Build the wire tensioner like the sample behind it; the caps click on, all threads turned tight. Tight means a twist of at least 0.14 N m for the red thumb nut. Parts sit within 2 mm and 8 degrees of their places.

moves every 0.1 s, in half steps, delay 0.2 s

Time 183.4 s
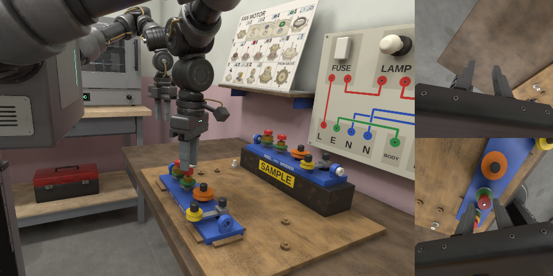C515 R496557395498600501461501408034e514461342 L463550493500600500583500444034e431454538

R509496579517508529500e511530507
R507510584518508534500e517550513
R506518582520508534500e520562511
R505522578522508535500e517568515
R505526576520508536500
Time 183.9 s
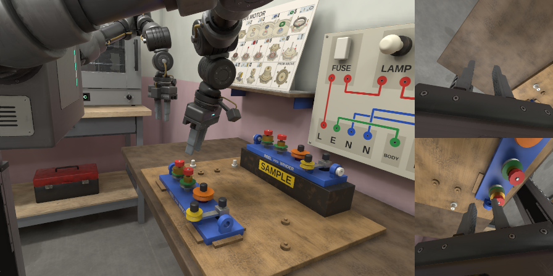C515 R497554414474595516455503411029e516466342 L463550493500600500583500444034e431454538

R505532578518508536500
R505536576518508534500
R504538565515508529500
R504538550511506521500
R500534531507504514500
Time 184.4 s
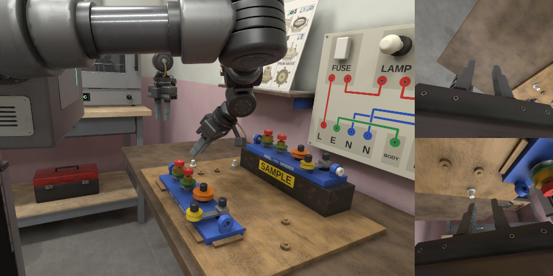C515 R499563434447578534448501415029e519486350 L463550493500600500583500444034e431454538

R500526516504502507500
hold
hold
hold
R500500500
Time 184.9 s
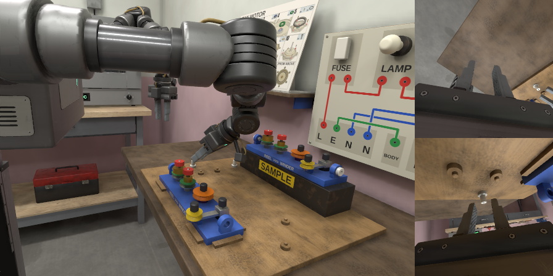C515 R499569440441571538446500416029e519496355 L463550493500600500583500444034e431454538

hold
R497504503
R493508504
R490512508
R487514509
R490512508
R493508504500500500472
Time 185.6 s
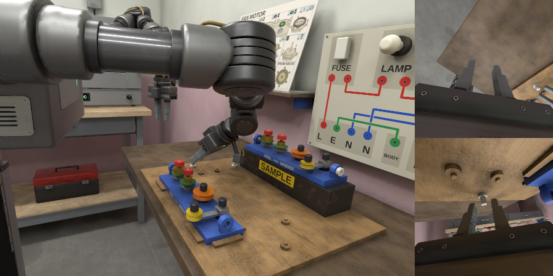C515 R498571441441571538446500416029e519498356 L463550493500600500583500444034e431454538

R495504503
hold
hold
hold
hold
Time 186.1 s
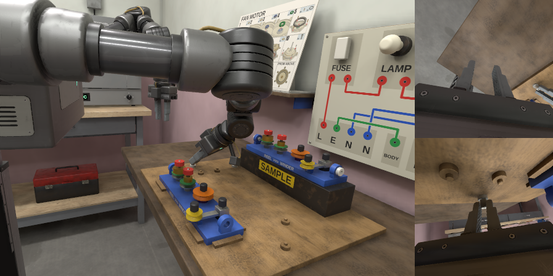C515 R496573443441571538446500416011e518499357 L463550493500600500583500444034e431454538

R500500500502500500500
R500492500508496494500
R500486498516488486500
R500482498528476472500
R505480497538466458500
R507480496544458447500e505460466
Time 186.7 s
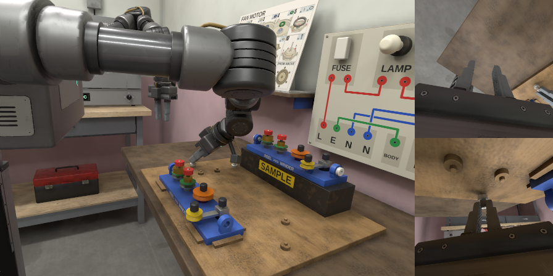C515 R496571443443572540449508414011e519498355 L463550493500600500583500444034e431454538

R510484494548454442500e503458464
R512488493544452439500e503464466
R516492494541450436500
R516498494540448432500
R517504492536450431500
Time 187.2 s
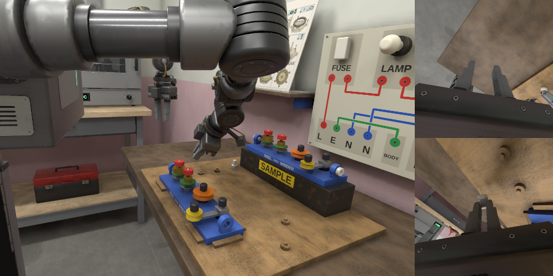C515 R499566441464577553508559420011e520489347 L463550493500600500583500444034e431454538

R514506493533450428500
R512510495529450427500e500496485
R509516496525450426500e501502490
R509518496523452427500e501512488
R507518498517458432500
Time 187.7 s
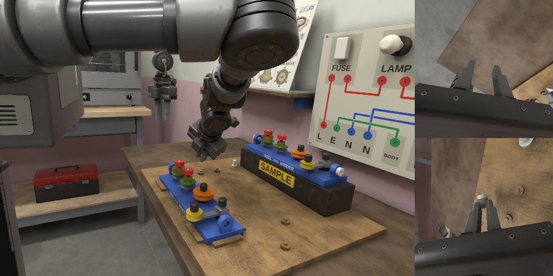C515 R503568440487575565578548460011e520486341 L463550493500600500583500444034e432454538

R503518497512466443500
R500514498508476459500
R500510500505486472500
R500510500502492486500
R500510500
